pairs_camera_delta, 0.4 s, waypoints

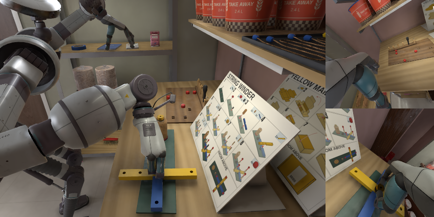R -20 191 602, 3 88 47, 15 46 -88, 10, tips 25 36 133, 26 77 135, 9 55 79. L -243 -354 1111, 2 88 47, -91 21 -35, 119, tips 21 14 152, 30 -130 154, 6 -130 154. Camera 1406, -2 -88 -47

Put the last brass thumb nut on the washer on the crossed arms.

R: position x=-1 y=-1 z=-1 rotation rx=+0.1 ry=+0.0 rz=-0.1 grip=+4 thumb thumb_x=-7 thumb_y=-2 thumb_z=+0 index index_x=+6 index_y=+4 index_z=+0 middle middle_x=+0 middle_y=+0 middle_z=+4 | L: position x=+0 y=+0 z=+0
